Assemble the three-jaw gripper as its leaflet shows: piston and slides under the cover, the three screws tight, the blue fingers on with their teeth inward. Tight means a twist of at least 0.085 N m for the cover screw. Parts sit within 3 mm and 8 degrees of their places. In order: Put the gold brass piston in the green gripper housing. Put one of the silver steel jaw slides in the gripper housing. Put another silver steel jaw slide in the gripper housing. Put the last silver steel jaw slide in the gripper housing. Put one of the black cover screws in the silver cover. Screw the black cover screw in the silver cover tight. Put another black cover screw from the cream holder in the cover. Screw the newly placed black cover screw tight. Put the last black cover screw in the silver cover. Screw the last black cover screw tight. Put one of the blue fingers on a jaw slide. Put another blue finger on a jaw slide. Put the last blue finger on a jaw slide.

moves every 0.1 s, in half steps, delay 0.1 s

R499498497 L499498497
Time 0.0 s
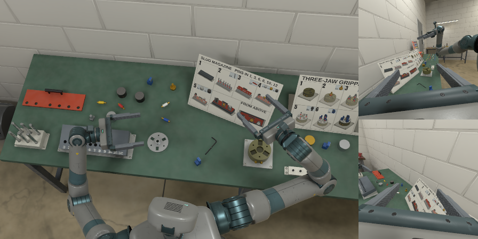C564 R555849429450530581584497554128e627904366 L441880419598508516516493402128e365937354

R499492497 L499494497
R499480497e500482500 L499482497e502482501
R498462495e500466500 L499464497e502464501
R498446495e500448500 L498446495e501448503
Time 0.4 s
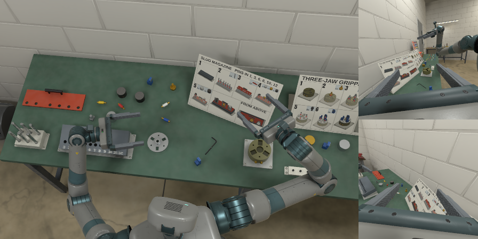C564 R555846430450530581584497554128e627901366 L442877420598508516516493402128e365935354

R498436495e504436501 L498436495e498442506
R499438497e504438499 L498436495e498442506
R499444497e502444501 L499444497e499446504
R499448497e500452500 L499448497e501450503
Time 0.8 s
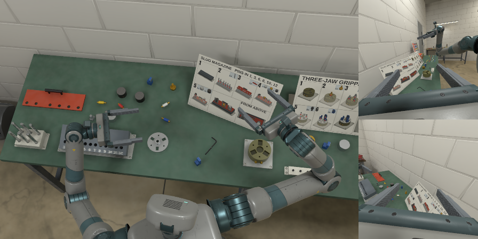C564 R555836429450530581584497553128e627890366 L441866419598509516516493402128e364924354

R498448495e500452500 L499450497e502452501
R498456495e496460499 L499456497e503454497
R498470495e494476498 L499470497e505466493
hold
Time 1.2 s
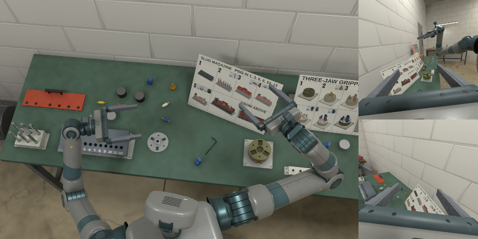C564 R555828429450530581584497554128e627882366 L442858419598508516516493402128e365916354

hold
hold
hold
hold
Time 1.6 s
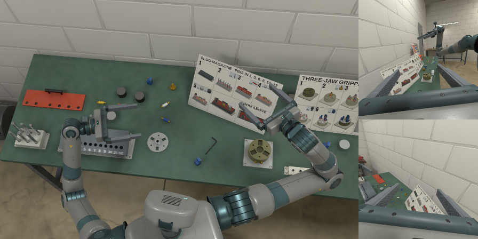C564 R555828429450530581584497554128e626882366 L442858420598508516516493402128e365916354

L498498495
B500501497
B501503488
B502506477
B503508466
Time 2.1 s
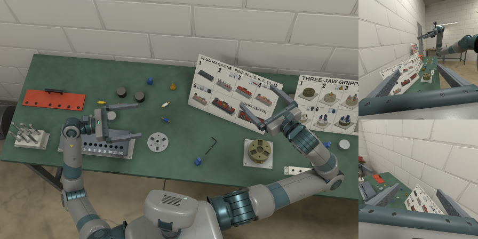C564 R557828427452530582586497551128e628882361 L444858420599508513514493401128e366916358

B504511455
B505513445
B506515438
B507517432
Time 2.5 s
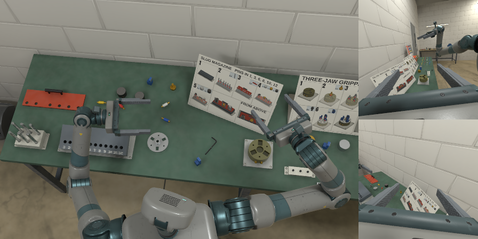C564 R571828415464530588592497538128e631882337 L457858425600508499499493400128e372916376

B508518426
B508518423
B508518422
B507519423
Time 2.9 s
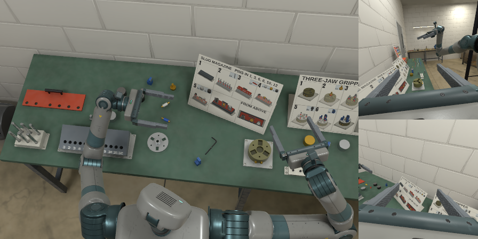C564 R587828394485530594599497517128e628882303 L479858429597508476477493403128e385916400

B507518426
B507517430
B506515436
B505514444
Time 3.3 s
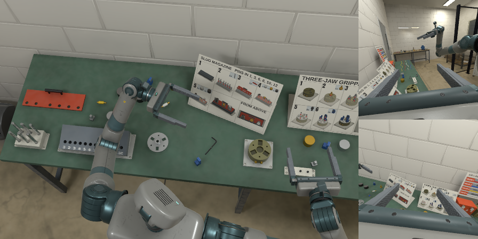C564 R599828369506530595600497495128e619882273 L501858427589508455456493410128e402916419

B505511453
B504509462
B502506474
B501504486
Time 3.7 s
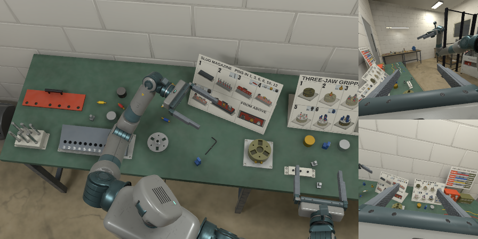C564 R603828353519530593598497481128e611882257 L514858424582508444444493417128e413916428

hold
hold
hold
hold
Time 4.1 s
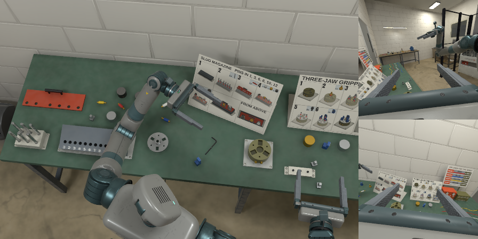C564 R603828351520530593598497480128e611882256 L515858423582508443443493418128e414916429

L486518522504492506460
L474538548509484512460
L461560575514476520460
L453570590515472524460
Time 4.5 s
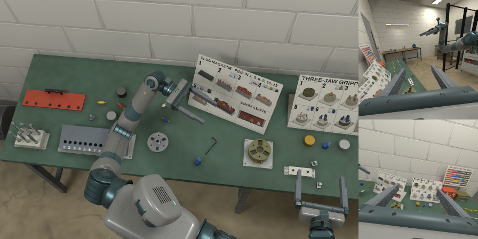C564 R603828351520530593598497480128e611882256 L512864430585516450450493413077e407915429

L451578597516468527463
L450580599515466529500
L449580601515466531500
L449580603512466532500e444480503
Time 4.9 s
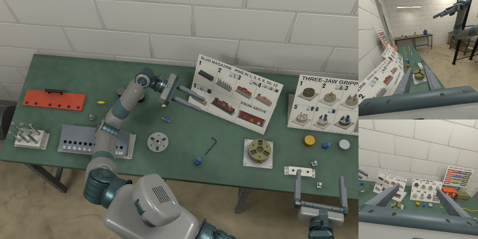C564 R603828351520530593598497480128e611882256 L503878448589535470470495405040e393912430

L447580602510468531500
L445580601508468532500
L443580601508466532500
L443580601506466532500
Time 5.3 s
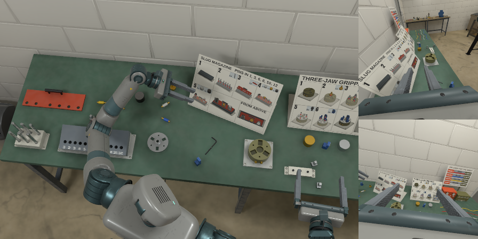C564 R603828351520530593598497480128e611882256 L494893467584553489490496401040e384908431

L443580601503466533500
L441578600503466533500
L442578598501466534500e496482511
L441578596499466534500
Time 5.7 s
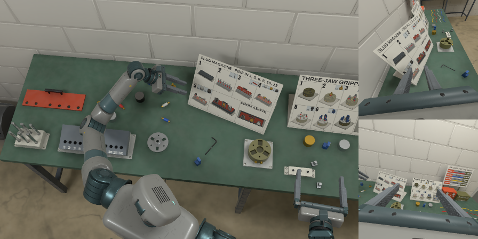C564 R603828351520530593598497480128e611882256 L484908485572569506511497401040e380904432

L441578596497466533500
L441576596495466532500
L443574590495468532500
L447566583494470530500
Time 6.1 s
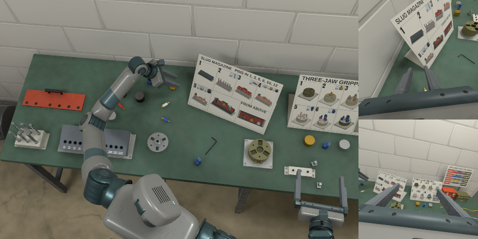C564 R603828351520530593598497480128e611882256 L474922502555582517532498405040e382901435

L456554565494476523500
L468540548496482518500
L480522527499488510500
hold
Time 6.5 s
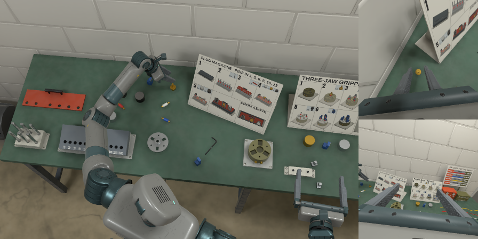C564 R603828352520530593598497480128e611882256 L468930512542588520543500410040e386898438

hold
hold
hold
hold
hold
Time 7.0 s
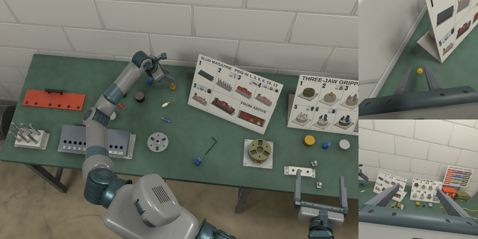C564 R603828351520530593598497480128e611882256 L467931512542589521544500410040e386898438

hold
L499496497
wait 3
L502536501
L505574504500502500500e516532485
L508600503
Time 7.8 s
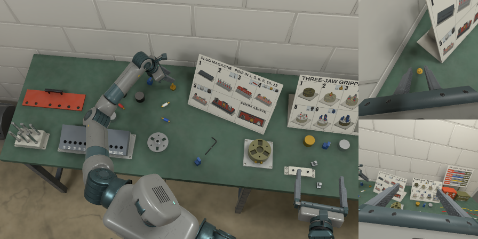C564 R603828351520530593598497480128e611882256 L468936513542589520544500410040e387900437

L506596502
L504578501
L502558501
L500532500
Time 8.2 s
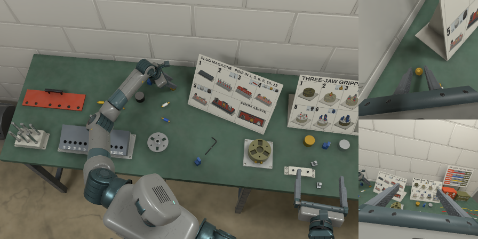C564 R603828352520530593598497480128e611882256 L469951513542589520543500410040e389905434

hold
hold
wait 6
L496496499500500500460
hold
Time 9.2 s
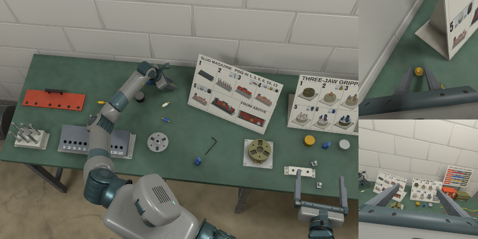C564 R603828351520530593598497480128e611882256 L469953513542589520543500410040e389906434

L498498499
hold
hold
hold
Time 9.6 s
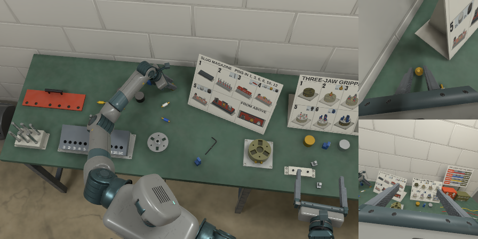C564 R603828351520530593598497480128e611882256 L469953514542589520543500410011e389906434

hold
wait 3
L497468497
L499436497
L501398496501502498500
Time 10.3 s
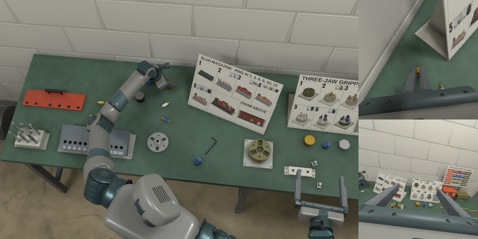C564 R603828352520530593598497480128e611882256 L469948514541589520543500410011e388904435

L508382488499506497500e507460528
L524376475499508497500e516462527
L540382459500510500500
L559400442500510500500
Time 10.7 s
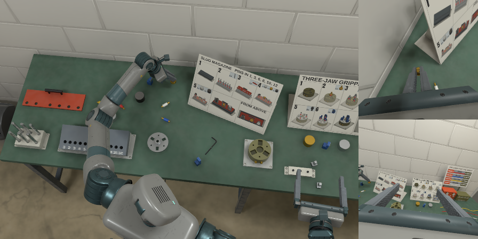C564 R603828352520530593598497480128e611882256 L473928510543588518540500408011e389898439

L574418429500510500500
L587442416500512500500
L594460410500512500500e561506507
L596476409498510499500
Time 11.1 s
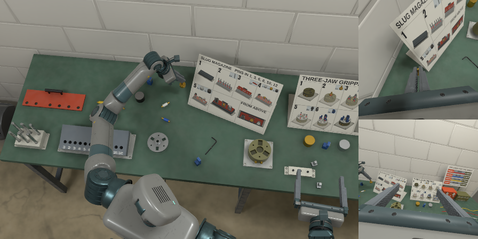C564 R603828351520530593598497480128e611882256 L488916496544588516534501406000e397896441

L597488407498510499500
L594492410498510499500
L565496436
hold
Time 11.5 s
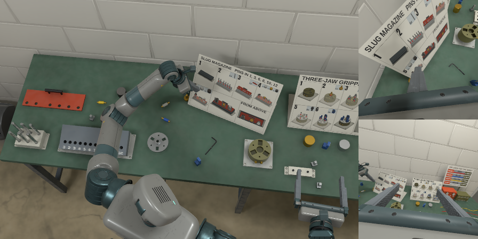C564 R603828351520530593598497480128e611882256 L504914481544589513528500404000e408898441

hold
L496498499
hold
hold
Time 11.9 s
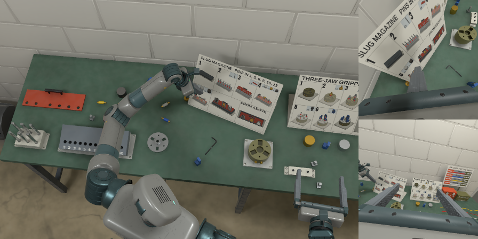C564 R603828352520530593598497480128e611882256 L505914480545589513528500404000e409898441

L480510510500510500540
L460522522500518500500
L438536537500528500500
L425546543500534500500
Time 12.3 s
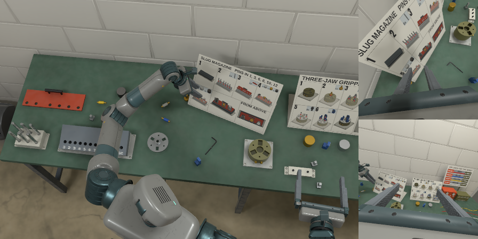C564 R603828351520530593598497480128e611882256 L500918484545589509519500402040e404898441

L417550547500540500500
L417550547500540500500
L422546547500538500500
L428544542502534501500e482490502
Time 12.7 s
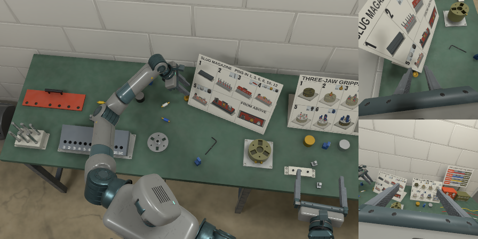C564 R603828351520530593598497480128e611882256 L486927492546589497495499400040e395896441

L441534534502528501500
L453526526502522501500
L471514515
hold
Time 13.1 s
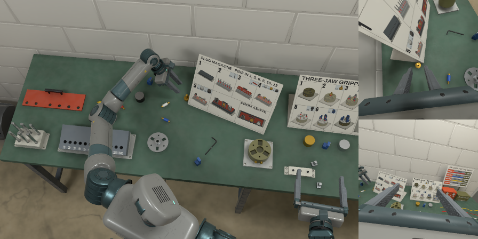C564 R603828352520530593598497480128e611882256 L477933498545589491480500402040e393895442

hold
L499498497500500500500
hold
L501504498
L518532496
L536564494
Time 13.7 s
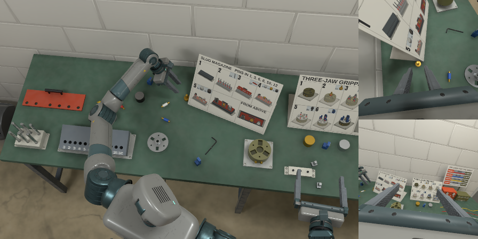C564 R603828351520530593598497480128e611882256 L477933498545589491479500402040e394895441

L546584491
L544582490
L535568491
L524552492
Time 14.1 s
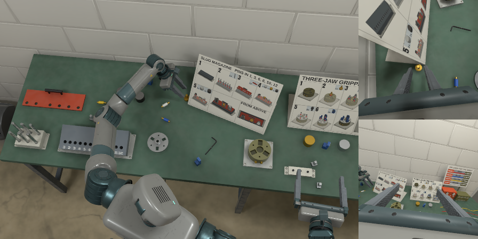C564 R603828352520530593598497480128e611882256 L485948496545589490479499402040e400900439

L512528496
hold
hold
hold
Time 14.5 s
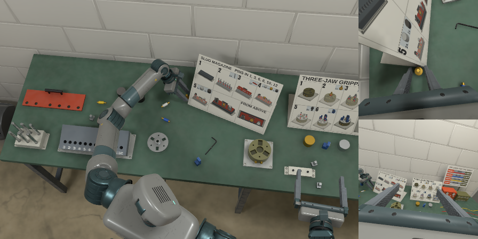C564 R603828351520530593598497480128e611882256 L488953496545589490479500402040e402902439

L498498499500500500460
hold
hold
hold
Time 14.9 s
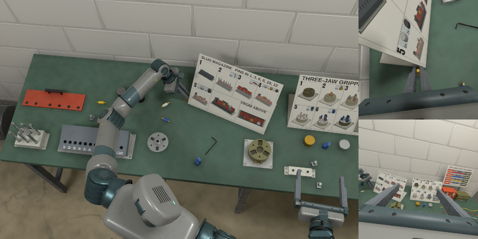C564 R603828351520530593598497480128e611882256 L488953496545589490479500402011e402902439

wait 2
L482474502
L467448503e478486507
L461414497500498500500e468480508
L471400481500496500500
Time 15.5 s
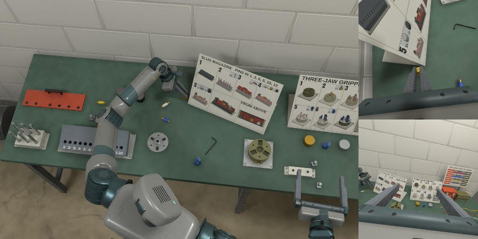C564 R603828352520530593598497480128e611882256 L484946496544589491480500402011e398900439

L507404456500494500500
L545420433500492500500
L578442417498492499500
L592458414498492499500
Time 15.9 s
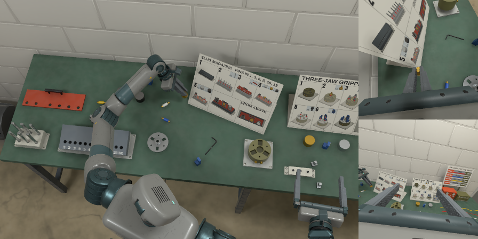C564 R603828351520530593598497480128e611882256 L489931486545589494485501401011e397899440

L597468413498490499500e559520495
L599474414501490498500e568522493
L597476413501490498500e574520490
L599478414501492498500e577514491
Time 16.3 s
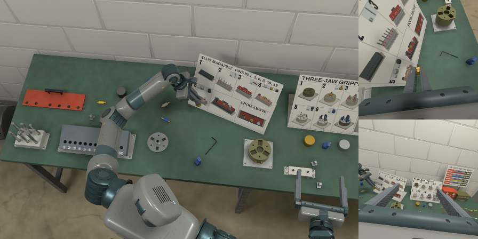C564 R603828351520530593598497480128e611882256 L507926471545589496491501400011e408902439

L599478414498492499500e584512492
L599478414498492499500e589510489
L598478416498490499500
L599476414501490498500
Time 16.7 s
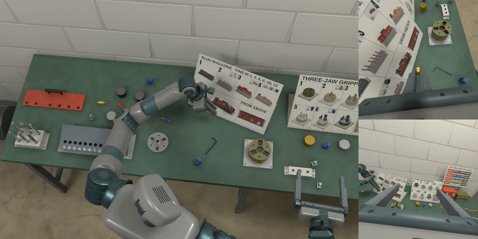C564 R603828351520530593598497480128e611882256 L525923456545589498496500400011e423904437

L599478414501490498500
L599478414501492498500e602498475
L599478414501492498500e604496469
L600478417501490498500e606492464
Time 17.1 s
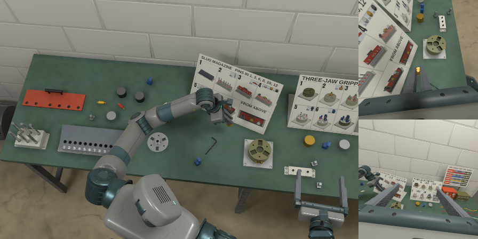C564 R603828351520530593598497480128e611882256 L544919441546589501502500400011e441904433

L600484415501490498500e605490461
L599492414500490500500e596478468
L596506415500490500500e585474471
L590522421501490498500
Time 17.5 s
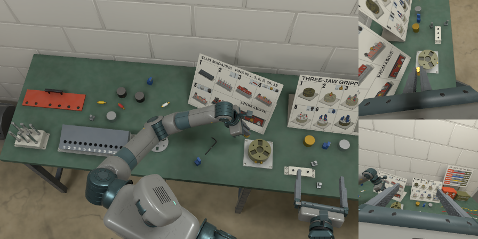C564 R603828351520530593598497480128e611882256 L562918426545589504509500400011e458900427

L569550437501492498500
L545570457501494498500
L520568480
L505552493
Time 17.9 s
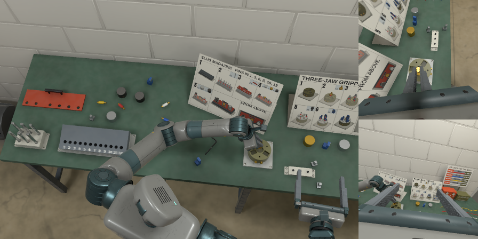C564 R603828351520530593598497480128e611882256 L573929417545589507513501401011e465903420

L498532499
L496518499
L498508499
hold
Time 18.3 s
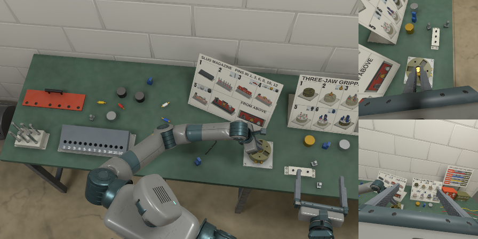C564 R603828351520530593598497480128e611882256 L573934417545589507513501401011e464905419

hold
L496498499
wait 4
L502496501498498499500
L506496502
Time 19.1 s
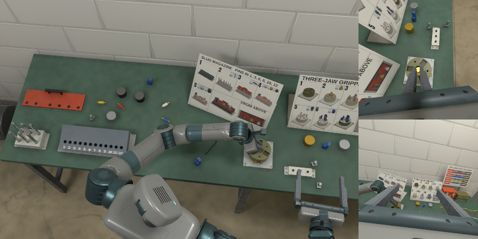C564 R603828351520530593598497480128e611882256 L573934417545589506513501401011e464905419

L508498503
L504502501500498500500
L499506502
L497508501
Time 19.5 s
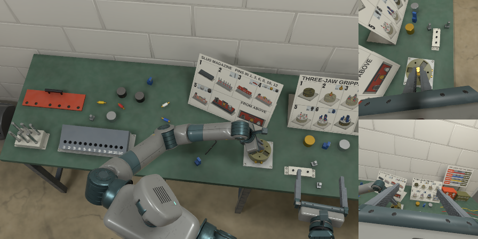C564 R603828351520530593598497480128e611882256 L575935417545589506514500401011e465905419

L497510501
L496510499
L496510499
L496512499
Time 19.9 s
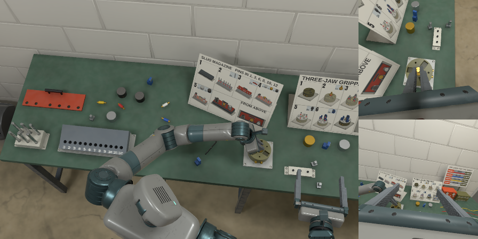C564 R603828351520530593598497480128e611882256 L575937418545589506515500401011e464906418

L496512499
L496512499
L496510499
hold
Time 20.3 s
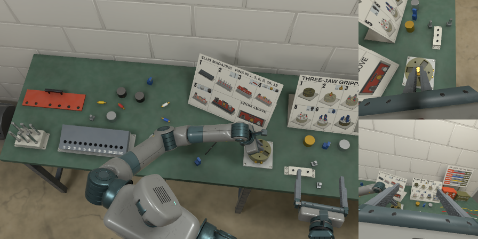C564 R603828351520530593598497480128e611882256 L575939418545589506515500401011e463907418

hold
hold
L496500499500500500515
L496500499500500500508
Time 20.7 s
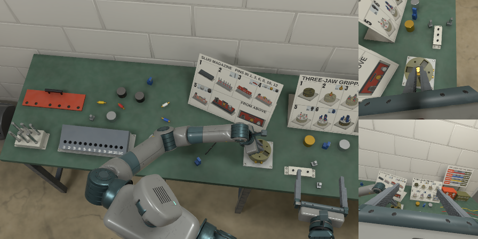C564 R603828351520530593598497480128e611882256 L575940418545589507515500401015e463907418

hold
hold
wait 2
L494490500
L488478498
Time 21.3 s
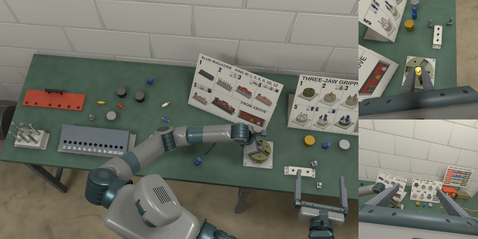C564 R603828351520530593598497480128e611882256 L574940417545589507515500401019e463907418

L480462497
L474452495
L476458496e499492508
L484474497
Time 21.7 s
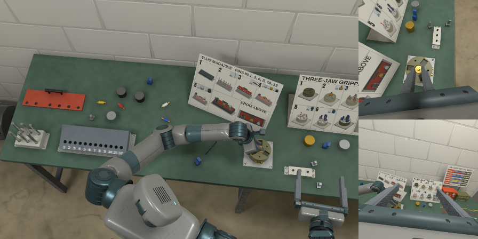C564 R603828351520530593598497480128e611882256 L571934417545589507515500401019e462906420

hold
hold
hold
hold
